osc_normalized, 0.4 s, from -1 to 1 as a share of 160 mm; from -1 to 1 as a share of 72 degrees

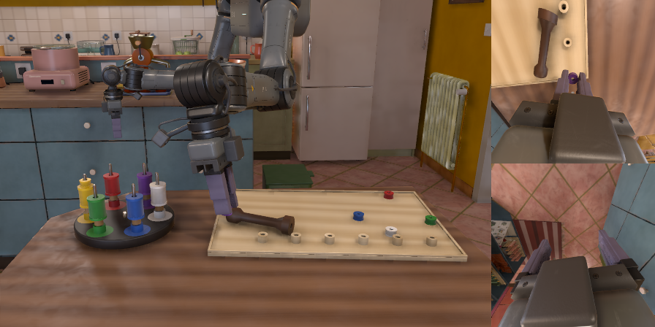R 497 -261 838, 0 0 -100, 0 -100 0, 94. L 322 749 939, -16 11 -98, 58 82 0, 20. Base. Camera 484 1438 1247, -26 -91 -31, -96 28 -1

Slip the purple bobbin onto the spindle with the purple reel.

[0.000, 0.000, 0.000, 0.000, 0.000, 0.000, -1.00, 0.177, -0.235, 0.311, 0.000, -0.006, -0.211, 0.69, 0.000, 0.000, 0.000]
